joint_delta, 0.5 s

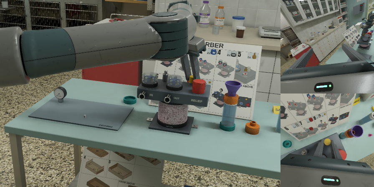R joints 100 55 -99 73 -99 75 43, 758 -537 178, 34 -15 -93, -39 -92 0, 27. L joints 57 35 -10 138 -125 88 19, 599 184 444, 83 -52 -20, -55 -82 -17, 128. Torso joints 675. Base. Camera -389 -826 575, 85 37 -37, 41 -91 3

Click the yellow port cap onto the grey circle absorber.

R501499501499505505498489 L502499498497500500499500 T499 B500500500
